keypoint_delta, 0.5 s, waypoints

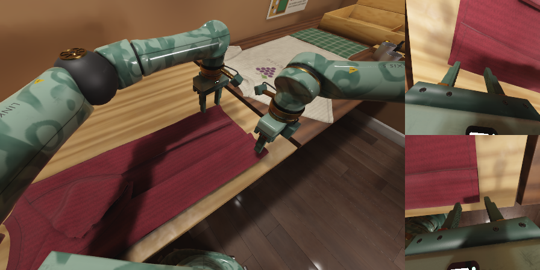R 185 374 254, 0 100 0, 78 0 63, 52. L 27 373 418, 0 100 -1, -78 -1 -62, 55. Base. Head 6 53. Camera 436, 0 80 60, 100 0 0

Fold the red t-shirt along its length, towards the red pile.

R489503497497501505505501494 L528503517495500509503499498 B500500500
